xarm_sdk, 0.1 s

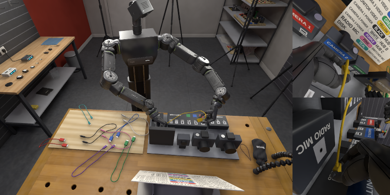R 634 52 58, 74 -18 -65, 23 97 -1, 7, tips 16 25 105, 13 51 105, 5 37 53, -8 36 47, -18 35 43. L 656 284 172, 1 -96 -30, -79 -19 58, 7, tips 13 -26 104, 13 -53 105, 5 -37 53, -9 -36 47, -18 -35 43. Base. Camera 1209 -117 925, -73 10 -68, 17 98 -4
right.set_servo_cartesian([634.5, 51.9, 58.4, -178.8, 49.5, 167.7])
right.set_gripper_position(73)
right.move_thumb(15.5, 24.9, 104.6)
right.move_index(13.4, 51.4, 105.2)
right.move_middle(5.2, 37.5, 52.8)
right.move_ring(-8.4, 35.8, 47.3)
right.move_little(-18.2, 34.8, 43.1)
left.set_servo_cartesian([655.8, 283.9, 171.7, 117.1, -49.4, -20.6])
left.set_gripper_position(69)
left.move_thumb(13.2, -26.0, 104.2)
left.move_index(13.2, -52.7, 105.0)
left.move_middle(5.3, -37.5, 52.6)
left.move_ring(-8.5, -35.9, 47.0)
left.move_little(-18.2, -34.6, 42.8)
base.move(0.0, 0.0, 0.0)

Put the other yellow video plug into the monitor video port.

right.set_servo_cartesian([639.6, 49.4, 58.0, -178.7, 49.7, 167.6])
right.set_gripper_position(0)
right.move_thumb(12.8, 44.8, 97.7)
right.move_index(16.4, 32.7, 97.5)
right.move_middle(5.2, 37.0, 53.1)
right.move_ring(-8.5, 36.0, 47.2)
right.move_little(-17.9, 34.9, 43.2)
left.set_servo_cartesian([656.9, 283.7, 171.1, 117.1, -49.3, -20.6])
left.set_gripper_position(0)
left.move_thumb(15.0, -44.9, 97.2)
left.move_index(15.9, -35.4, 98.8)
left.move_middle(5.3, -37.0, 53.3)
left.move_ring(-8.6, -36.1, 46.9)
left.move_little(-17.7, -34.1, 43.2)
base.move(0.1, 0.1, 0.0)
